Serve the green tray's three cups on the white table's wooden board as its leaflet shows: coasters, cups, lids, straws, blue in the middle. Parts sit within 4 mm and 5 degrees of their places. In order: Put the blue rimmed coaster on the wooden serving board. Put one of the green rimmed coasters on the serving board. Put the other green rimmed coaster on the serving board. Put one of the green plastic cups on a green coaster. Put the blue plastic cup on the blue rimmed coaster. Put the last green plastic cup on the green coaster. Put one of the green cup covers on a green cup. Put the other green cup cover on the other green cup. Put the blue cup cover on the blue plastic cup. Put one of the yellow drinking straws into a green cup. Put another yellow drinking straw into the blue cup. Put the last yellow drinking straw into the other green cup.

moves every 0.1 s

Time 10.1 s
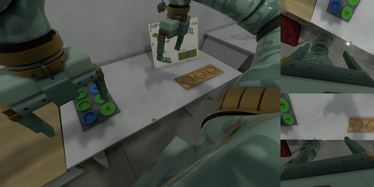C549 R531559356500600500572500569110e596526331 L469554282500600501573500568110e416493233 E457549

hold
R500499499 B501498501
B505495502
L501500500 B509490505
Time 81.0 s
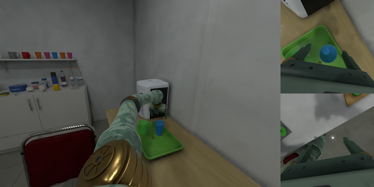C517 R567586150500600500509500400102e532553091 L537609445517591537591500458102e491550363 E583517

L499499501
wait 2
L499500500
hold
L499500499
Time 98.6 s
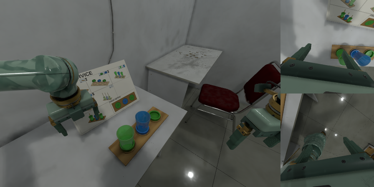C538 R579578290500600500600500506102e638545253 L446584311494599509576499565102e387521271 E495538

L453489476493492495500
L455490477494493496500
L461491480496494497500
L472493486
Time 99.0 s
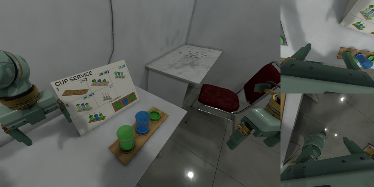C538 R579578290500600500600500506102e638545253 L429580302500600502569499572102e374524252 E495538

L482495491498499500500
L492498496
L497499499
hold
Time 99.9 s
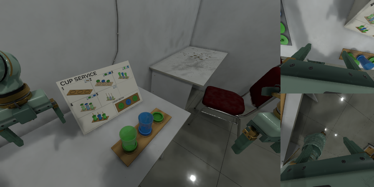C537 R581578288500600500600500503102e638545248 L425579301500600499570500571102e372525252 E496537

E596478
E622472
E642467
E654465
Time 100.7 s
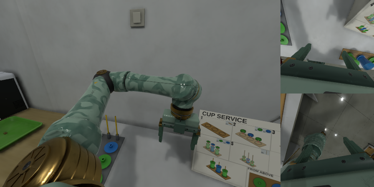C522 R591584181500600500546500411102e581551112 L535585328500600499595500468102e468531353 E561523

E593479
E561486
hold
hold
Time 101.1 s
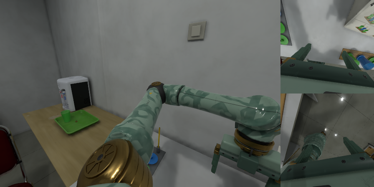C517 R567586150500600500509500400102e531553091 L571587307499600500575500434102e519533357 E583517

hold
hold
hold
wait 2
B499501501
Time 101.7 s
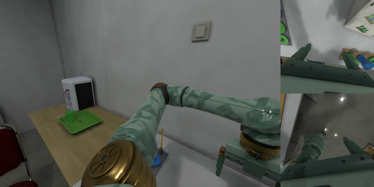C517 R565586148500600500506500400102e527554090 L573587305499600500574500432102e523533356 E585517

B497505506
B494512513
B491518520
B488524527
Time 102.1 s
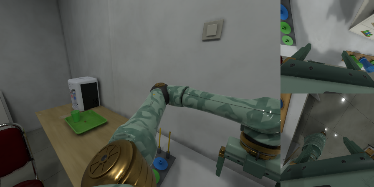C517 R565586148500600500506500400102e527554088 L573587305499600500574500432102e525533355 E585517

B485529533
B482533538
B479537542
B477540546
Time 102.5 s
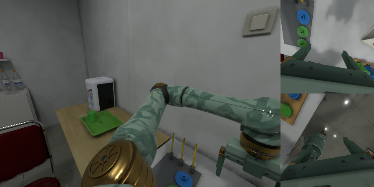C517 R565586148500600500506500400102e526554087 L573587305499600500574500432102e526533353 E585517

B476543549
B475545551
B475545552
B475545551
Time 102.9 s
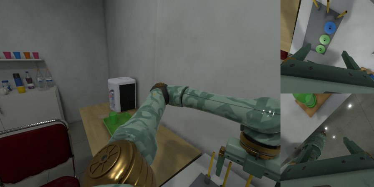C517 R565586148500600500506500400102e527554090 L573587305499600499574500432102e522533356 E585517

B475545550
B476542548
B477540546
B480537542
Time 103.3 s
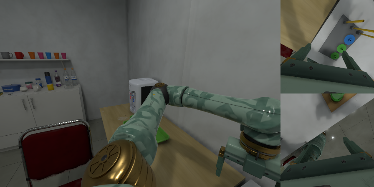C517 R565586148500600500506500400102e527554087 L573587305499600499574500432102e526534353 E585517

B483533537
B485528531
B488522526
B491517519
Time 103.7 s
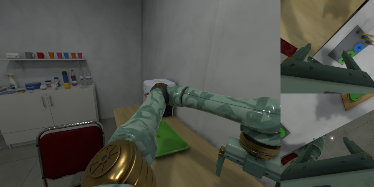C517 R565586148500600500506500400102e527554089 L574587305500600499574500432102e524534355 E585517

B494511512
hold
hold
hold
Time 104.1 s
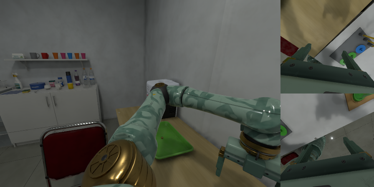C517 R565587149500600500506500400102e527554091 L573587305499600500574500432102e522534357 E585517

hold
hold
L496501509
L493503519
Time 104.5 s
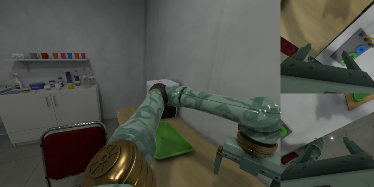C517 R565586149500600500506500400102e527554090 L572588308499600500574500432102e521534357 E585517

L489505533501498498500
L485506545503496497500
L483507550504495497500
L484507550504495497500
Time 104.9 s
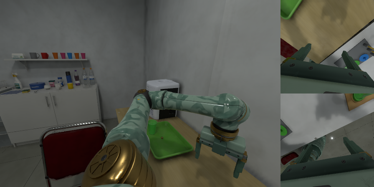C517 R565586148500600500506500400102e527554090 L566590327504600503577499437102e505542362 E585517

L484508551504495497500
L483508551504494498500
L483507551505494498500
L484507551505495497500
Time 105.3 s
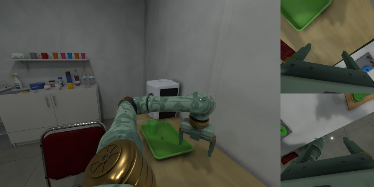C517 R565586148500600500506500400102e527554090 L559594350507599510582500443102e488551364 E585517

L484507551505495497500e472518495
L483507551505494497500
L483507551505494497500
L483507551505495498500
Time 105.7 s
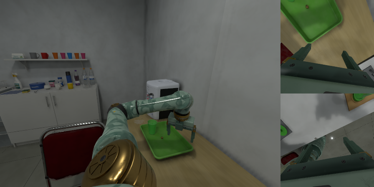C517 R565586148500600500506500400102e527554090 L551597372510598517587499450102e476558362 E585517

L483507551505495498500e487513495
L484507551505494498500e489515495
L484507551505494498500e493512496
L483506551505495497500e495508497
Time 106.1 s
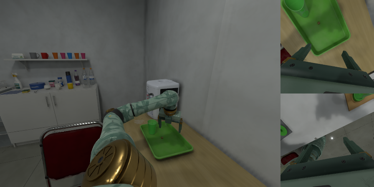C517 R565586148500600500506500400102e527554090 L544600395511597524590500457102e472563360 E585517

L483507552506494497500e498508498
L484507551506494498500e501506499
L483507551506495498500e503505500
L483505552506495498500e507501502
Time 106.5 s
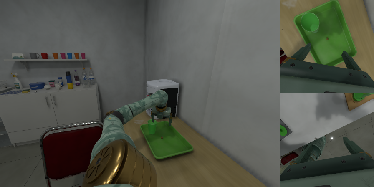C517 R565586148500600500506500400102e527554090 L537603415512594531593500464102e472566359 E585517

L483505551505494498500e509496503
L484505550506494498500e512495504
L485506548505496498500
L487504542504497499500
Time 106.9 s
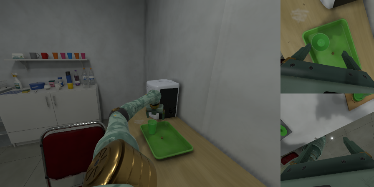C517 R565586148500600500506500400102e527554090 L529607439512592537596500471102e478563361 E585517

L490502530
L494501518
L498502509
L500504504
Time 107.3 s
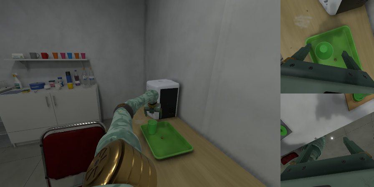C517 R565586148500600500506500400102e527554090 L526609446511592538596500472102e483559363 E585517

L500504501
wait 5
L499500500
hold
hold
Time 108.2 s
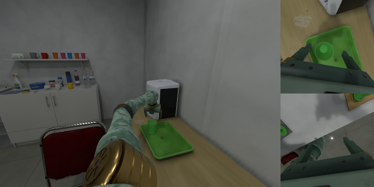C517 R565586148500600500506500400102e527554090 L526610446511591539596500472102e483559363 E585517

hold
L497508497
L494517495
L494522496
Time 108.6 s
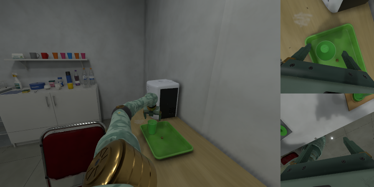C517 R565586148500600500506500400102e527554090 L524615444511591539596501472102e481561362 E585517

L496524497
L498520498
L499515499500500499469
L500508500
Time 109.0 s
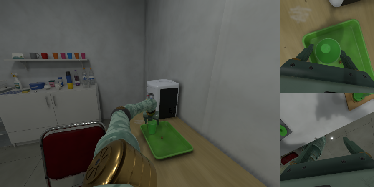C517 R565586148500600500506500400102e527554090 L524623444511591539596500472088e480562362 E585517

L500502500
hold
hold
L500493500500500500497
L500484500
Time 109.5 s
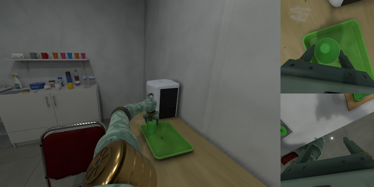C517 R565586148500600500506500400102e527554090 L524623444512591539596500472074e480562362 E585517

L500475499
L501471496
L507475483500502501500
L514481469500504501500
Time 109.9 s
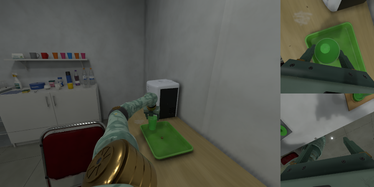C517 R565586148500600500506500400102e527554090 L525612442512591539596500472074e476562361 E585517

L519486459500506500500e482510494
L522491454499508500500e485510494
L523493452499509501500e488506495
L523494451499509501500e491504496
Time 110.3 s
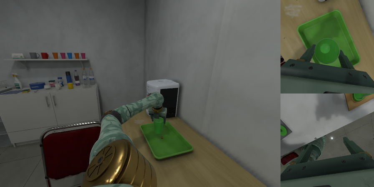C517 R565586148500600500506500400102e528554090 L533606424515591538593500462074e469566358 E585517

L524494450499510500500e493502497
L523494450499510500500e496499499
L523494450499510500500e500495501
L524493450499510500500e503495502
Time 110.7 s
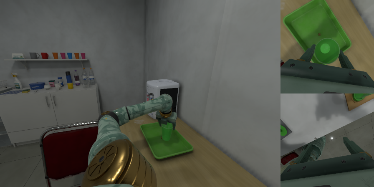C517 R565586148500600500506500400102e527554090 L545603400521591536585501448074e466565357 E585517

L523492450499510500500e508493504
L523492450499509500500e510492505
L523492451499509500500e514491506
L523491450499510500500e518487507
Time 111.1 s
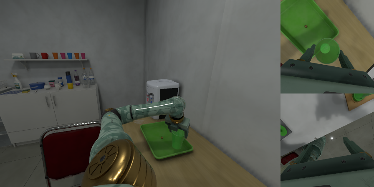C517 R565586148500600500506500400102e527554090 L554599381525591533578501438074e470562359 E585517

L523490450499510501500e522486508
L524490450499510500500
L524490450499510500500
L523490450499509500500
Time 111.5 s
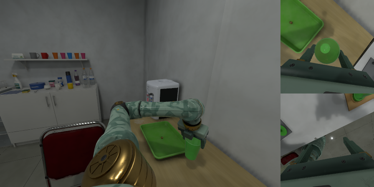C517 R565586148500600500506500400102e527554090 L565595359530591529569501427074e482555363 E585517

L523490450500509500500
L523490450500510500500
L522491450499510500500e543477498
L521491450499510500500e544475494
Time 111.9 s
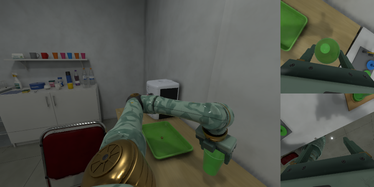C517 R565586148500600500506500400102e527554090 L576591335534591524556501417074e499546363 E585517

Re499498499 L519492449499510500500e544474491
L517493449499509500500
L514493452500507500500
L510494456500504500500
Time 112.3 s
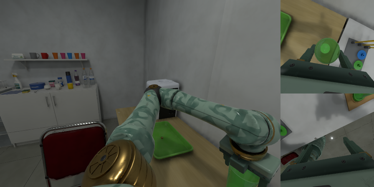C517 R565586148500600500506500400102e527553090 L584588315536591519546501411074e519535358 E585517

L505495468
L502497481499501500500
L500499492
hold
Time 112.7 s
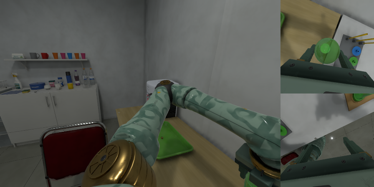C517 R565586148500600500506500400102e527553090 L586586303536591518544501410074e527530354 E585517

hold
L500499500
E498501
E483506
E456515
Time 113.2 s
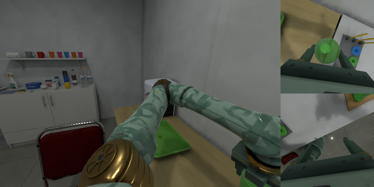C517 R566586150500600500508500400102e530553091 L585586305536591518545500411074e525530354 E584518

E422527
E392538
E372545
E365547
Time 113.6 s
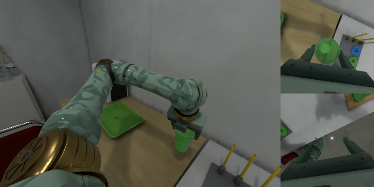C526 R591583182500600500548500412102e582549114 L546582332525591531577500436074e471527353 E560526

E371545
E391538
E422527
hold
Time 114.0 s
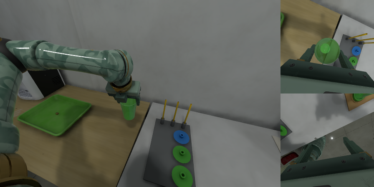C536 R601578235500600500586500448102e628545171 L486578340506591540599500484074e411522320 E529536

hold
hold
hold
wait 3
B500499499
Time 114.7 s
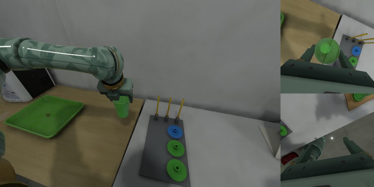C537 R601578239500600500588500452102e630545176 L482578340505591540599500488074e408522317 E527537

B502494497
B506487492
B509479487
B512471483
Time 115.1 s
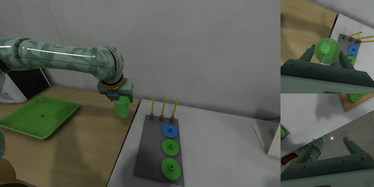C537 R601578239500600500588500452102e630545176 L482578340505591540599500488074e408522317 E527537

B514464479
B517458475
B519452471
B521447468
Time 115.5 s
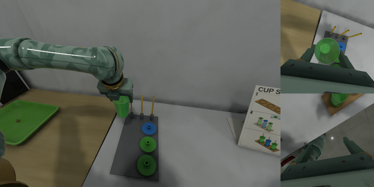C537 R601578239500600500588500452102e630545175 L482578340505592540599500488074e408522317 E527537

B522443466
B523439464
B524437463
B525437463
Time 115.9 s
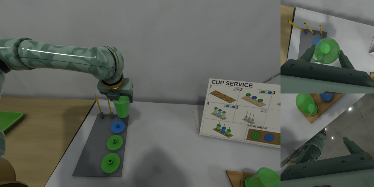C537 R601578239500600500588500452102e630545176 L482578340504591540599500488074e407522317 E527537

B525437462
B524438463
B523439464
B522443466
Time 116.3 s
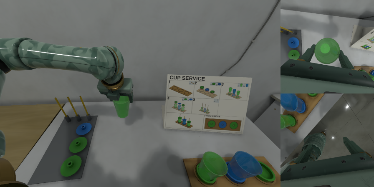C537 R601578239500600500588500452102e630545176 L482578340504592540599500488074e407522317 E527537

B521447468
B519452471
B517457475
B514464479
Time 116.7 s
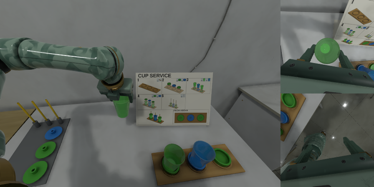C537 R601578239500600500588500452102e632545174 L482578340504592540599500488074e411522317 E527537

B511471483
B509478487
B506487492
B503495496
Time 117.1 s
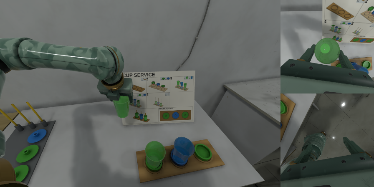C537 R601578239500600500588500452102e629545176 L482578340504591540599501488074e407522317 E527537

hold
hold
hold
hold
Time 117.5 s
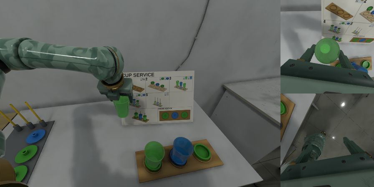C537 R601578239500600500588500452102e630545176 L482578340505591540599500488074e408522317 E527537

hold
hold
L508501497
L518504494
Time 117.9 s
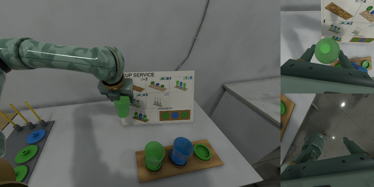C537 R601578239500600500588500452102e630545176 L483578339505591540599500488074e409522318 E527537

L532507492500501500500
L543509491500502500500
L548509492500503500500
L550509495500504499500
